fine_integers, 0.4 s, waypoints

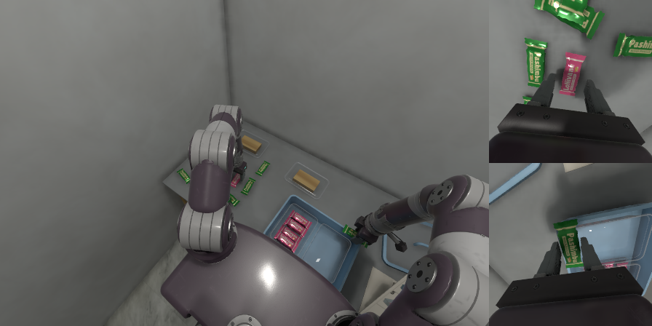R 422 -195 132, 0 0 -100, -100 5 0, 39. L 401 381 46, 0 0 -100, -14 99 0, 56. Base. Camera 1 42 938, 45 33 -83, 58 -81 0
42173,-19452,13153,-21590,22812,-39,3935,40145,38112,4634,-2229,31291,-45,5642,0,0,0

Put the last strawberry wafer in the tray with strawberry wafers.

42209,-19403,13153,-21594,22817,-28,3702,40180,38223,1833,-2122,31265,-13,5642,-4,-3,-1
